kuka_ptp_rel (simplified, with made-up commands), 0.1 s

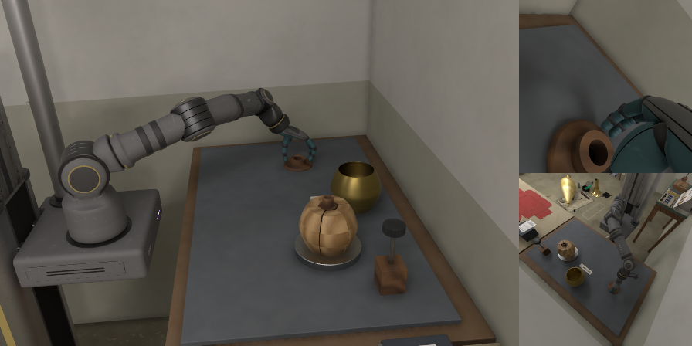R joints -13 72 60 59 -95 62 77, 571 358 39, 0 0 -100, 100 0 0, 61, tips 13 2 104, 18 76 105, 3 76 105. Torso joints 459. Base. Camera 418 -992 694, 2 89 -46, 100 -5 -5

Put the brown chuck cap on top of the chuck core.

PTP_REL {A1 -0.22, A2 0.22, A3 -0.13, A4 -0.26, A5 -0.07, A6 -0.09, A7 0.06}
GRIP(50.1)
